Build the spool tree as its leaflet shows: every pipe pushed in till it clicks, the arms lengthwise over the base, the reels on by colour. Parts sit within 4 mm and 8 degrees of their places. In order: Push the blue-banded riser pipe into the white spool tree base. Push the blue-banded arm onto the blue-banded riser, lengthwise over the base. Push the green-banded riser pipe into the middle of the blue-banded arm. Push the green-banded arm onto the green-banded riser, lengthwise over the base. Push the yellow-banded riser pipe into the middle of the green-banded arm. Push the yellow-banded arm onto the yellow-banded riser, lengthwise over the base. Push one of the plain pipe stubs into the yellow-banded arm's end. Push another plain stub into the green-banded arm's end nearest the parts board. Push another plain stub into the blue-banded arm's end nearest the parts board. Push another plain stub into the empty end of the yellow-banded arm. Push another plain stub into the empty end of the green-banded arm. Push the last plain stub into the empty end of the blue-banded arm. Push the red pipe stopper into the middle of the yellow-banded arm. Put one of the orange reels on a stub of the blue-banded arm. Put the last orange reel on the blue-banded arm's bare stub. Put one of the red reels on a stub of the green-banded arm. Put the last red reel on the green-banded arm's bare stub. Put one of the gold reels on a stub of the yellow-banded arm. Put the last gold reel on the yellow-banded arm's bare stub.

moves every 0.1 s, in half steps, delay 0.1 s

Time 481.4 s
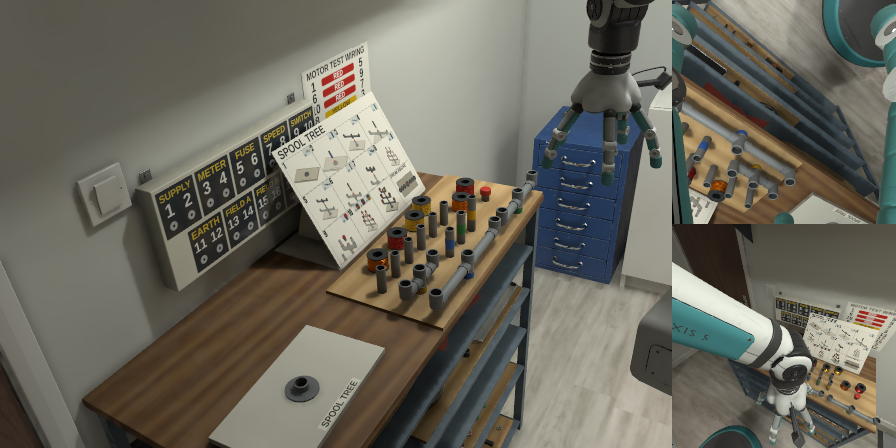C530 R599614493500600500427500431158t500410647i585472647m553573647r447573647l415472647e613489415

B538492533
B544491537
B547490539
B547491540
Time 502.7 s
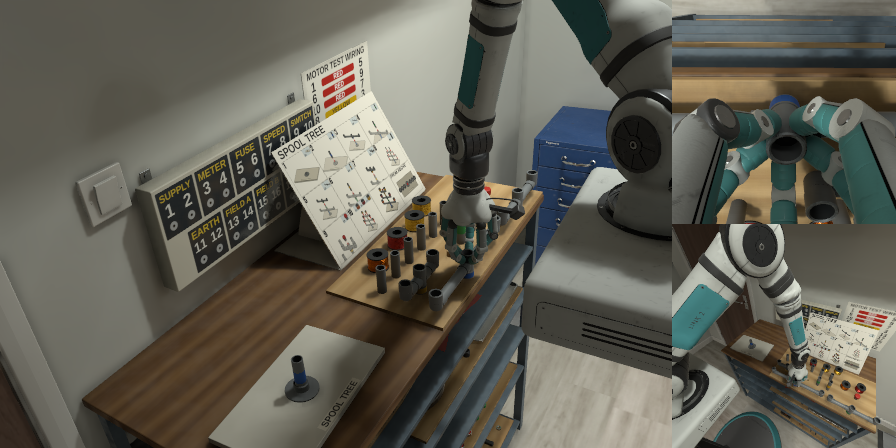C530 R552673511500600500400500496021t500483646i518495646m512516647r488515646l484495646e566516477

R501476499
R500462497r512485489
R499450496
R489444486t500515491i478506486m486481486r514483487l519506488
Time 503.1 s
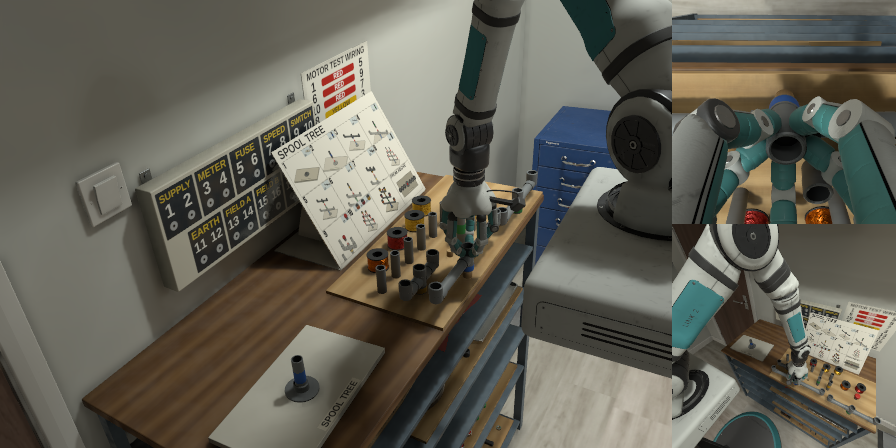C530 R551666511500600500400500496021t500483646i518495647m512516647r489515646l484495646e568510472

R475446471t500517490i475507484m484479484r516481485l522507486
R456454453t500519489i473508482m483477483r517479484l524508484
R440466436m483477482
R431476427500498500500r517480484
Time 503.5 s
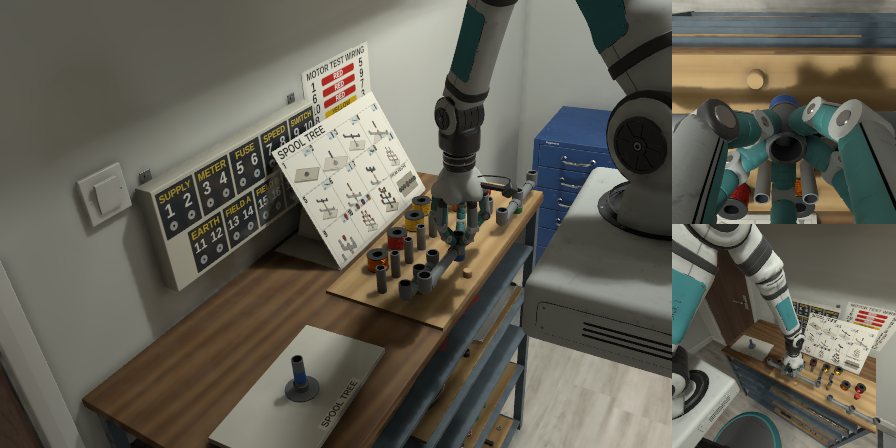C530 R542656501500600500400500496021t500483646i518495647m512516647r489515646l484495646e565503461

R429482424
R429484424499498501500
R429484424499498501500
R430482426499498501500
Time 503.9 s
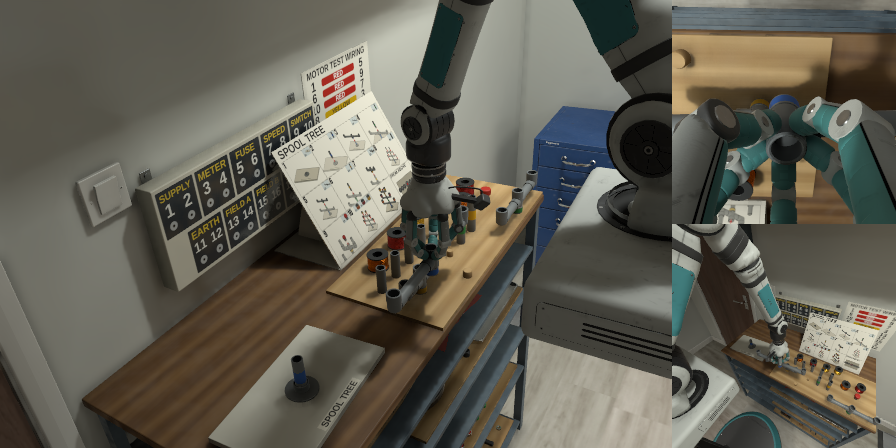C530 R526653485500600500400500495021t500483646i518495647m512516647r489515646l484495646e558499451

R430482426499498501500
R427484426499498501500
R426484427499498501500
R423484430499498501500
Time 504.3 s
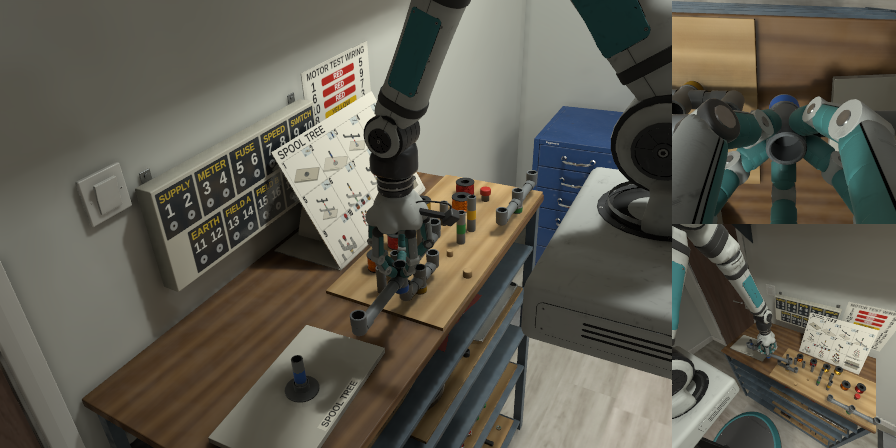C530 R510649468501600500400501493021t500483646i518495647m512516647r489515646l484495646e552498441

R423486433499498501500
R420488435499498501500
R417488438499498501500
R415490439499498501500i473507482r518481483l523507485
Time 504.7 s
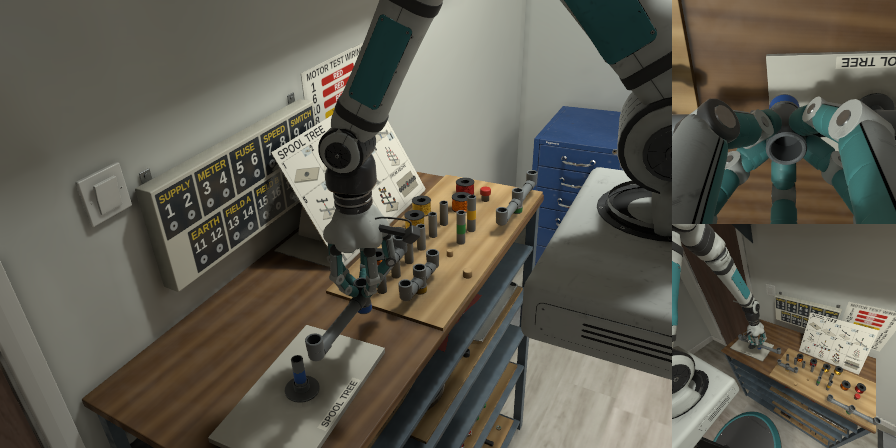C530 R489647452501600500400501492021t500483646i518495647m512516647r489515646l484495646e545500433

R415490442499498501500
R418490445
R425492453
R440494463
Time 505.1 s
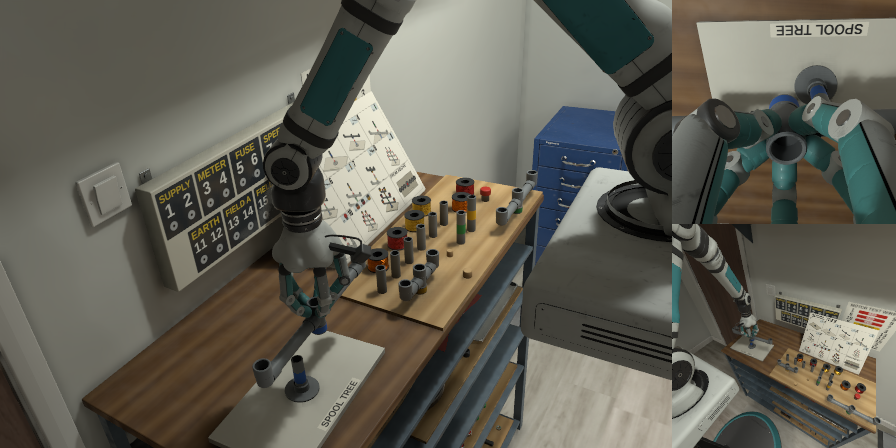C530 R471645440501600500400501491021t500483646i518495647m512515647r489515646l484495646e537505427

R460494475
R479496487
R493496496
hold
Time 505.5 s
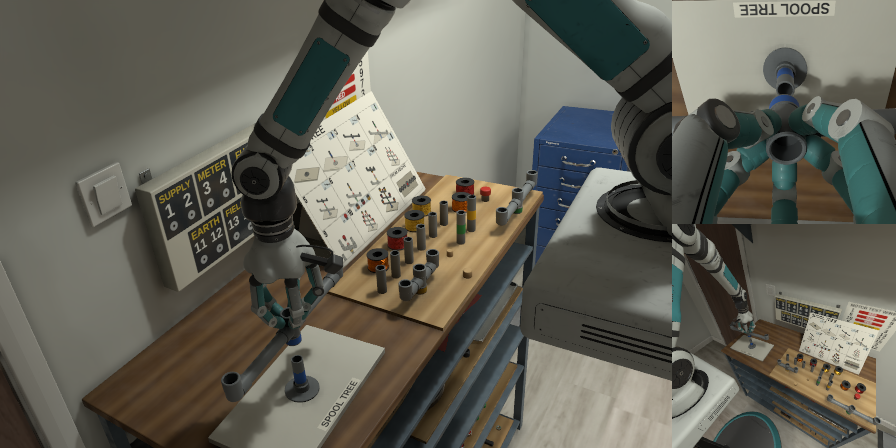C530 R467645437500600500400500491021t500483646i518494647m512515647r490515646l484495646e534507425

hold
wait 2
R504498502
R506498503i473508481m481478482l523506485
hold
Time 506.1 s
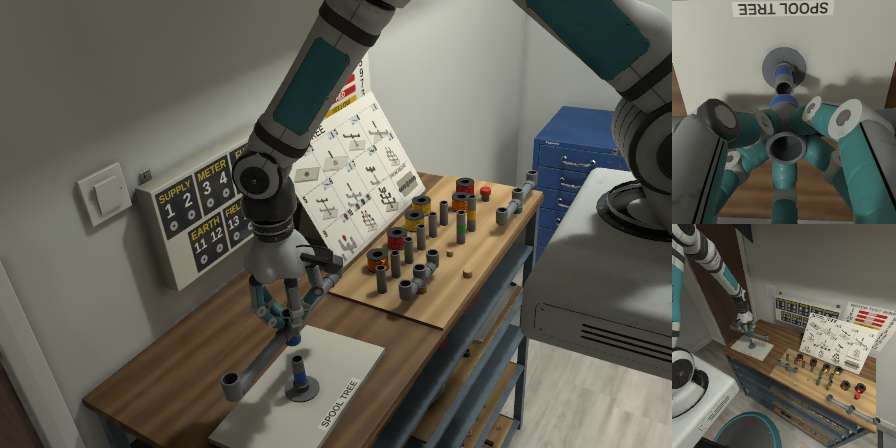C530 R467645438500600500400500491021t500483646i518495647m512515647r489515646l484495646e534507426

hold
R503498500500498500500
hold
hold
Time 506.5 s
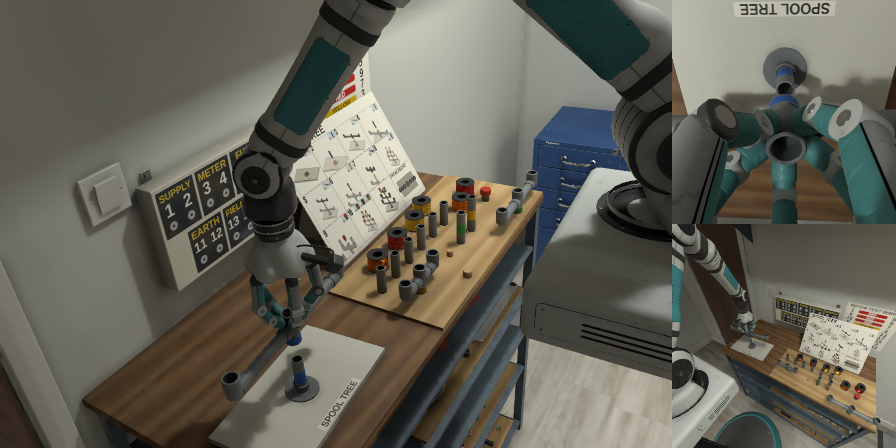C530 R467645438500600500400500490021t500483646i518495647m512516647r489515646l484495646e534507426

R504506502499502501500
R504518502496502501500
R504528502
R504532502497500500500
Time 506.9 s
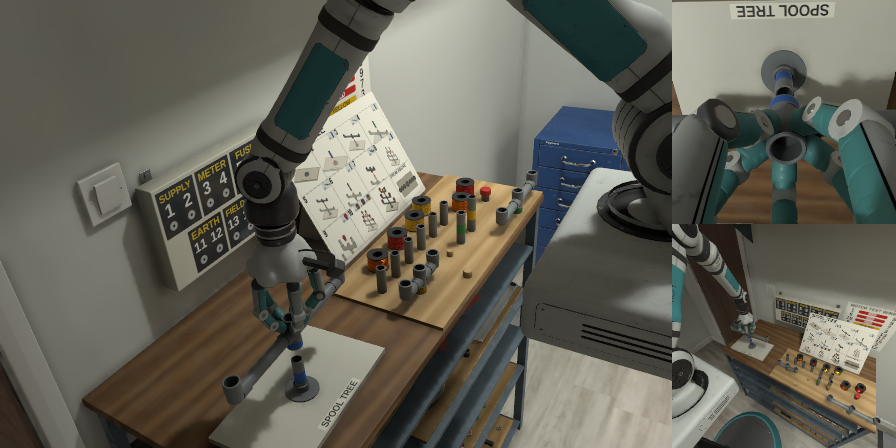C530 R467649438500600498400500491021t500483646i518495646m512516647r489515646l484495646e532509427

R504530502
R503520503
R503514500
R503510500
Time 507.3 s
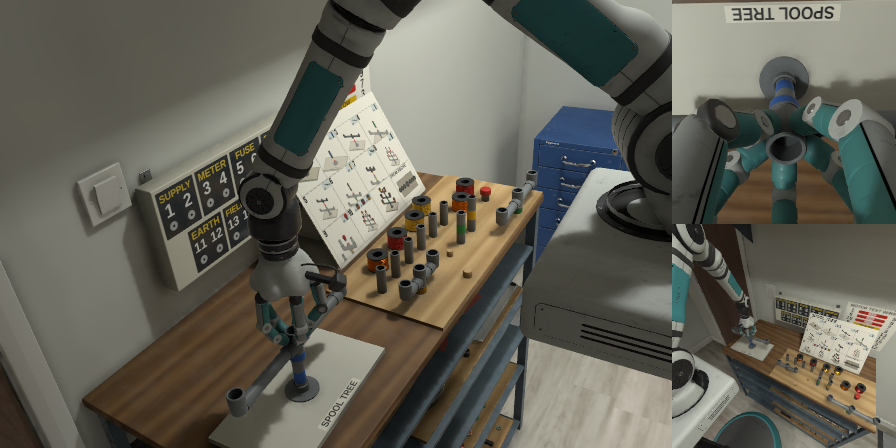C530 R467655438500600497400500491021t500483646i518495646m512516647r489515646l484495646e529512427

R503506500
hold
hold
hold
R503510500
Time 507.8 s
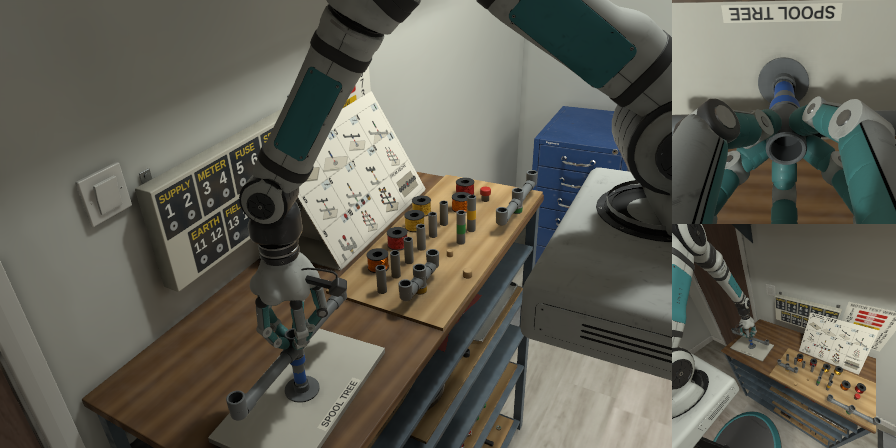C530 R467656438500600497400500491021t500483646i518495646m512516647r489515646l484495646e529512428

R503522500
R503528500
R504528502
R504528502i473508483m483477483r515479484l524508484
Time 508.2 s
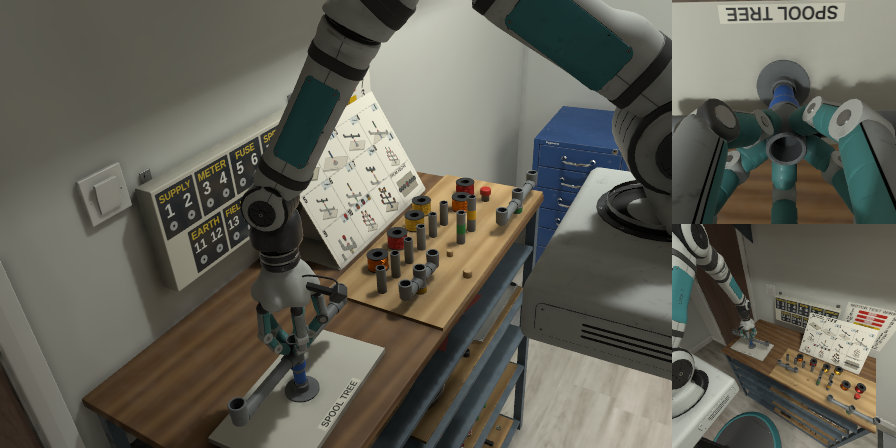C530 R467659438500600497400499491020t500483646i518495646m512515646r489515646l484494645e526515428

hold
R506516500
R506508500
R504498502
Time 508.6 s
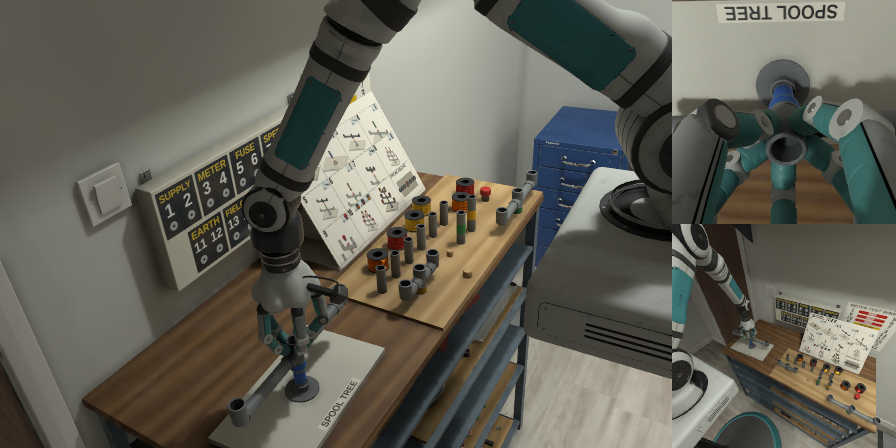C530 R467659438500600497400499491020t500483646i518495646m512515646r489514646l485495645e527515428

R506488500
R506488500
hold
hold
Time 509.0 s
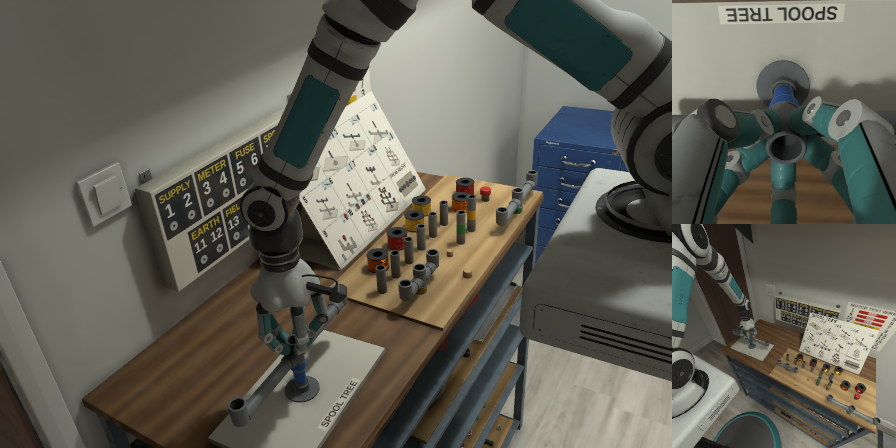C530 R467659438500600497400500491021t500483646i518495647m512515647r489515646l484495646e527514428

R504490502t500510495i486504492m491488492r509489493l513504493
Rt500499500i499500500m500499500r500499500l501500500
Ri501500500m501500500r500500499l499500500
Rr500500499
Rt500500499i500500499m500500499r500500499l500500499
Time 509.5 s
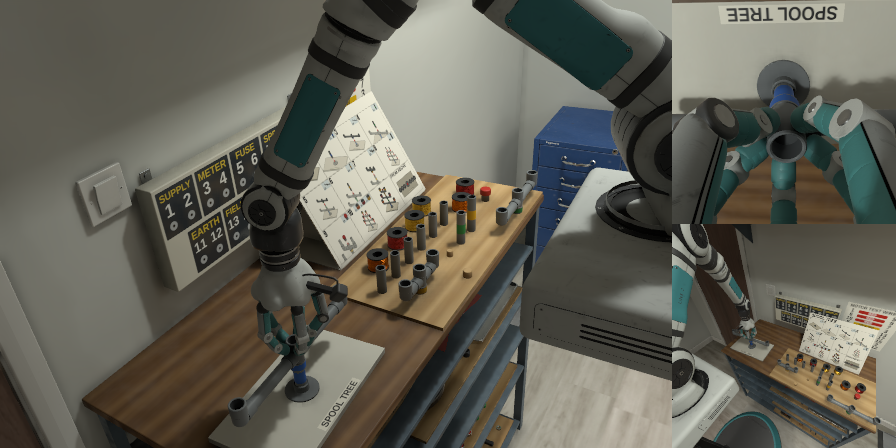C530 R467658438500600497400500491025t500481647i520494648m514517648r488517647l482494647e528514428

Rt500499500i500500499l499499499
Rt500495500i504498499m502502498r498503499l496498499
Rt500495500m501503498r497504499l495498500
Ri502498500r498504500l496499501
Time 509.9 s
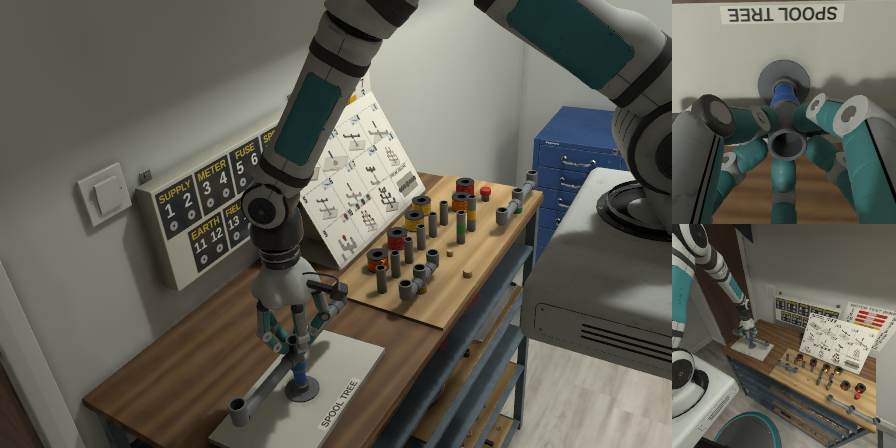C530 R467658438500600497400500491030t500478647i523493647m515519646r486519646l480493645e528513428

Rm500501500r499501501
Rr501499501
Rm499499501
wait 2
R503482500t500497500i502500500m501502500r499502500l497499500
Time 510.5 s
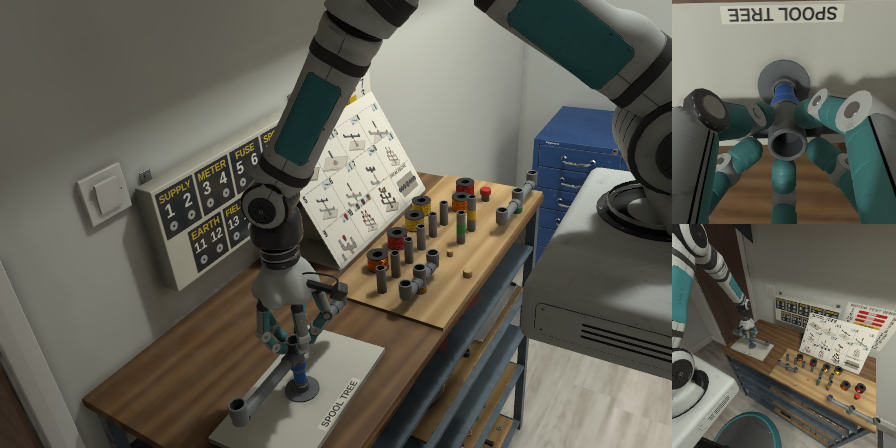C530 R467658438500600497400500491032t500476646i523492647m514520647r486519647l477493647e528514428

R504468502
R510460510
R521462522r499501500
R538472544
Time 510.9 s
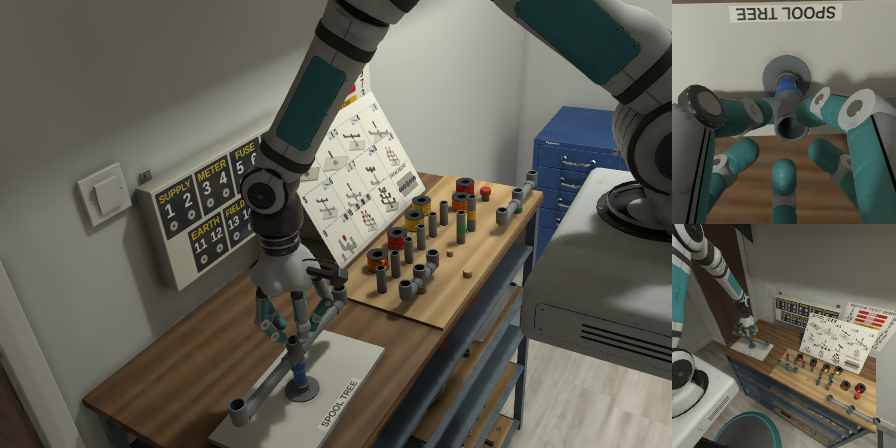C530 R469650440500600497400500491037t500474646i525492647m515522647r485521647l475492647e533509428

R555486564500498500500
R566496578
R568498584500496500500
R572498586
